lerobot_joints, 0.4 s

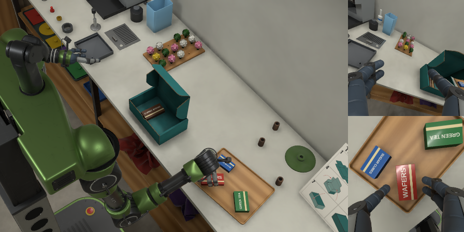R joints 12 5 111 30 -86 116, 553 -275 58, 19 -14 -97, -60 -80 0, 66, tips 0 -42 145, 12 41 147, -12 42 147. L joints 67 -6 128 93 -109 66, 408 420 226, 88 -7 -46, 11 -93 35, 92, tips 0 55 145, 12 -54 147, -12 -54 146. Torso joints 590. Base. Camera -167 -820 1679, 38 44 -81, 80 -60 5
{"right_j1.pos": 11.5, "right_j2.pos": 4.8, "right_j3.pos": 110.7, "right_j4.pos": 30.3, "right_j5.pos": -85.5, "right_j6.pos": 116.0, "right_grip.pos": 53, "right_thumb_x.pos": 0.0, "right_thumb_y.pos": -42.2, "right_thumb_z.pos": 145.3, "right_index_x.pos": 11.5, "right_index_y.pos": 41.1, "right_index_z.pos": 146.6, "right_middle_x.pos": -11.5, "right_middle_y.pos": 41.6, "right_middle_z.pos": 146.7, "left_j1.pos": 66.7, "left_j2.pos": -6.4, "left_j3.pos": 128.4, "left_j4.pos": 93.2, "left_j5.pos": -109.0, "left_j6.pos": 66.3, "left_grip.pos": 73, "left_thumb_x.pos": 0.0, "left_thumb_y.pos": 55.3, "left_thumb_z.pos": 145.3, "left_index_x.pos": 11.5, "left_index_y.pos": -53.6, "left_index_z.pos": 146.6, "left_middle_x.pos": -11.5, "left_middle_y.pos": -53.8, "left_middle_z.pos": 146.4, "t1.pos": 590.3, "forward.pos": 0.0, "left.pos": 0.0, "turn_left.pos": 0.0}

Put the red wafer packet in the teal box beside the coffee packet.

{"right_j1.pos": 12.2, "right_j2.pos": 4.1, "right_j3.pos": 106.2, "right_j4.pos": 31.0, "right_j5.pos": -81.4, "right_j6.pos": 112.8, "right_grip.pos": 42, "right_thumb_x.pos": 0.0, "right_thumb_y.pos": -34.2, "right_thumb_z.pos": 145.3, "right_index_x.pos": 11.5, "right_index_y.pos": 33.3, "right_index_z.pos": 146.6, "right_middle_x.pos": -11.5, "right_middle_y.pos": 33.8, "right_middle_z.pos": 146.7, "left_j1.pos": 66.7, "left_j2.pos": -6.4, "left_j3.pos": 128.4, "left_j4.pos": 93.3, "left_j5.pos": -109.0, "left_j6.pos": 66.3, "left_grip.pos": 73, "left_thumb_x.pos": 0.0, "left_thumb_y.pos": 54.9, "left_thumb_z.pos": 145.2, "left_index_x.pos": 11.5, "left_index_y.pos": -54.0, "left_index_z.pos": 146.6, "left_middle_x.pos": -11.5, "left_middle_y.pos": -53.8, "left_middle_z.pos": 146.2, "t1.pos": 590.3, "forward.pos": 0.1, "left.pos": 0.0, "turn_left.pos": 0.0}
